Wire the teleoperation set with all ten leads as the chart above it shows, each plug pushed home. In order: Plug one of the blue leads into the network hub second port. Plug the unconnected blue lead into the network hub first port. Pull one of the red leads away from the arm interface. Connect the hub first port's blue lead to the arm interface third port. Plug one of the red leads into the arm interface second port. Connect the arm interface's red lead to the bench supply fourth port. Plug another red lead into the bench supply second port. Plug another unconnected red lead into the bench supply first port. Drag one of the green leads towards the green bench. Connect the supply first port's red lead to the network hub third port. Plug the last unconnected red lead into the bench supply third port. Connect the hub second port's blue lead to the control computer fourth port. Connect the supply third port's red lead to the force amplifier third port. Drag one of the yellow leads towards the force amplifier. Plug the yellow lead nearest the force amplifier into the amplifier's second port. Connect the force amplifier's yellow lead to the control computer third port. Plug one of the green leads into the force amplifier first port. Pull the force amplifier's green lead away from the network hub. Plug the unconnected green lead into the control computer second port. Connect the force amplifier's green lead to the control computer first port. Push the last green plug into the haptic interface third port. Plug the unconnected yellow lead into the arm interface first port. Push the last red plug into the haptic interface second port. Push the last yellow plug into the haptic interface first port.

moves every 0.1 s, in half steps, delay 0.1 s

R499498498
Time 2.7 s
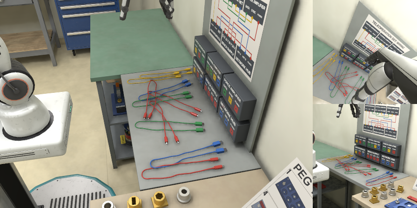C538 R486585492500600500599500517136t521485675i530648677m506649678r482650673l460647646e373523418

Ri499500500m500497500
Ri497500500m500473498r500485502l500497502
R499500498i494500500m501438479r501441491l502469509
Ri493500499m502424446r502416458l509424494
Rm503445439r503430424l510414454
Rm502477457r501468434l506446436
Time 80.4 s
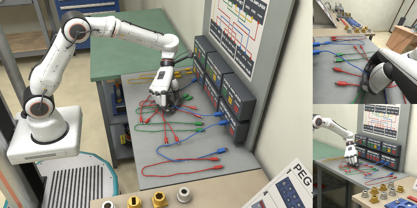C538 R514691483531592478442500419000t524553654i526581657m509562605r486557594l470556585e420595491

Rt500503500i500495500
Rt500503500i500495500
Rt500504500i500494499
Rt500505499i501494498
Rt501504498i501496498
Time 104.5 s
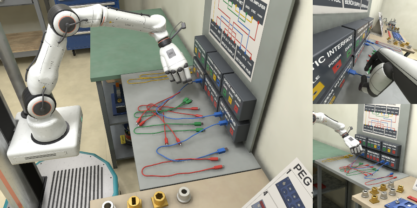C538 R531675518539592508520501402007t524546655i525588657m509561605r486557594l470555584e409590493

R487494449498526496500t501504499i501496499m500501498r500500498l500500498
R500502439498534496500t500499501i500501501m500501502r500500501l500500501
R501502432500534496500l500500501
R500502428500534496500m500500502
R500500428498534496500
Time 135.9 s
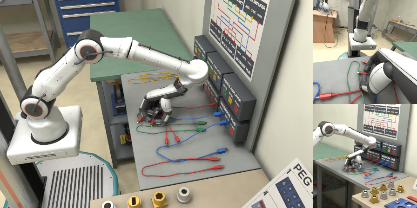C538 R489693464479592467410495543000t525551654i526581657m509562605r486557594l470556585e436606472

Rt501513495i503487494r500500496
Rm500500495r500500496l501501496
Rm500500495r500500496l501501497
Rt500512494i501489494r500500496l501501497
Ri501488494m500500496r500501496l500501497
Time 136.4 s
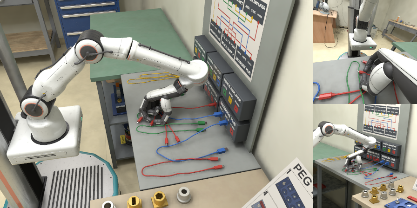C538 R489694464479592467410495543000t526552654i528578656m509561598r486557588l470557579e436607472

Rm500500496r500501496l500501497
hold
Rm500501496r499501496l500501497
hold
hold
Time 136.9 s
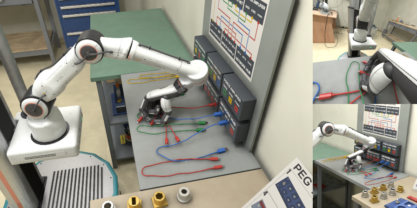C538 R489694464479592467410495543000t526552654i527578656m509561592r486558583l470558575e436607472

R497486499t500512495m500502498r500502498l500500499
R497472499t501519491i503483490m500502499r500502499
R497466499500498500500t501517492i503484491r500502499
R496472500500494500500t501514494i502487493r499502499
R494478502500484500500t501516492i502484491
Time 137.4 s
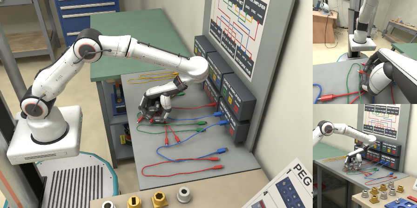C538 R489689464479592468410495543000t526553654i528578656m509564589r486560580l469559573e435605472

R494482502498472501500t501512494i502488493m500500499r500501499l500501499
R493482503497466499500t500511495i502489494
R490480502497466499500t501513493i503486492
R491476504500466500500t501516492i503484491
R493476503500466500500t501518490i503482489
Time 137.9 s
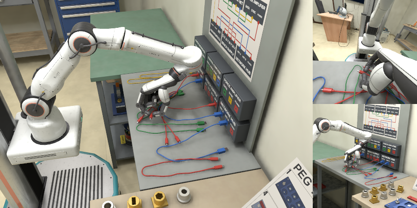C538 R488684464488592464403496522000t525553654i527578656m509564588r486561579l468560572e429600476

R493474503498466501500t502521488i503480487
R493472503498468501500t502523487i503478486m500500501
R496472506500468500500
R499476507499466498500
R503480507497466499500
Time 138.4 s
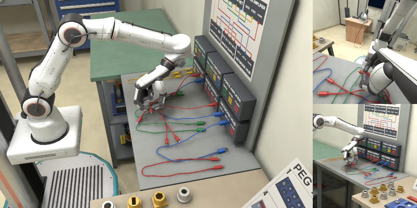C538 R488677465502593462401497486000t526553654i527578656m509564589r486561579l468560572e420593480

R507482510500468500500
R509486511500468500500
R510490509499468498500
R510494509500468500500
R512494508500468500500
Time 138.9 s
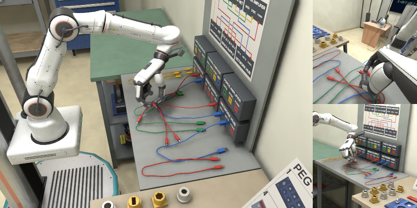C538 R491673468515592464411498455000t526553654i527578656m509564589r486561579l468560572e413589483

R518496512500466500500
R523496514501466497500
R529496518501466497500
R532496519502466499500
R532498519502466499500
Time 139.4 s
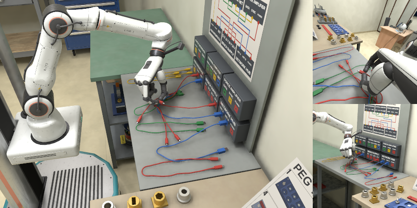C538 R497672472526592472430498429000t526553654i527578656m509564589r486561579l468560572e408587484

R532498519501466497500
R532498519501466497500
R532498519502464499500
R532498519502464499500
R532496519501466497500
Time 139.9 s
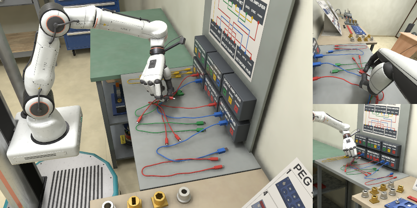C538 R507673478533593482456499410000t526553654i527578656m509564589r486561579l468560572e405585484

R534496518501466497500
R534496518501466497500
R533496516502466499500
R531498517502464499500
R524498511501464497500
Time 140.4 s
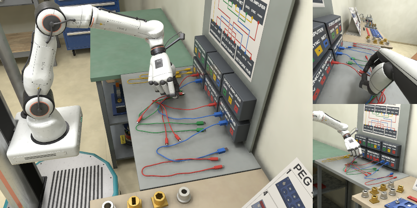C538 R517672485538593495488499401000t526553654i527578656m509564589r486561579l468560572e402584484

R521500508503468497500
R536506513504474498500
R554518518502482499500
R559532516
R555536511
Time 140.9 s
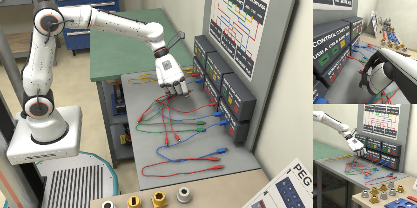C538 R528675490538592506515500401000t526553654i527578656m509564589r486561579l468560572e402584483

R530522504
R508506499
hold
Rt501519490i503481488m500500499
Rt501515493i503485491m500501497r499502498l500500499
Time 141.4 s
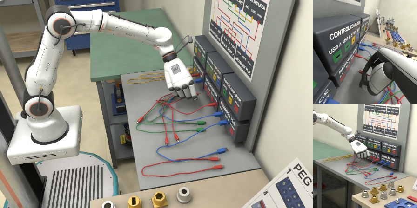C538 R535680492538592506516500401000t526553654i527578656m509564589r486561579l468560572e410588485

R506498499499498503500t500510495i501489494
R523496503499496509500t500510495i498490494m500500499r500501499
R532496504498496512500m500499501r500499501l501500501
R533498505t503513493i501488492m500499502
R528498505t503515492i502485491
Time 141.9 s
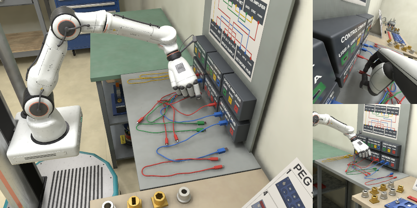C538 R539680492533594506518500402000t524553654i527578657m509564587r486562578l468560571e414591486

R519498503t504517491i503483489l501499501
R513496501t504520490i504481488
R508498499t503516491i503484490l501500500
R506498499t502512494i502488493m500501499r500501499l500501499
R507496501t502511495i500489493
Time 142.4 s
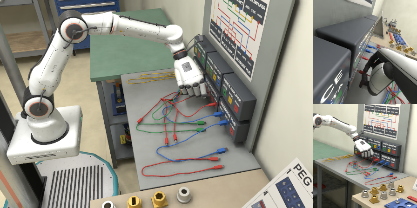C538 R545680493532595506518500402000t525553654i529578657m509564588r486561579l468559572e419594488

Rt504514493i498487492l501500500
R504498500t505516492i502484490m500499501r500499500
Rt505518490i502482488r500499501
Rt506521489i500480487
Rt507523487i497480486
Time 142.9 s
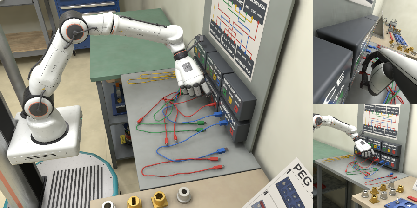C538 R545680493533594506518500402000t523553654i534576656m509564588r486562578l469560571e420594488

hold
hold
R502498499t509523487
R504498498
hold
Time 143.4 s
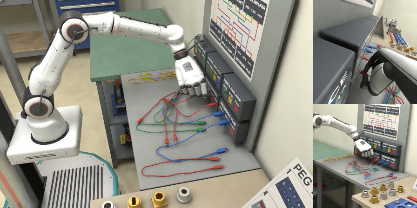C538 R546680494533594506518500402000t522553654i526578656m509564589r486561579l469560572e420594488

R506498499
hold
hold
hold
R497496497
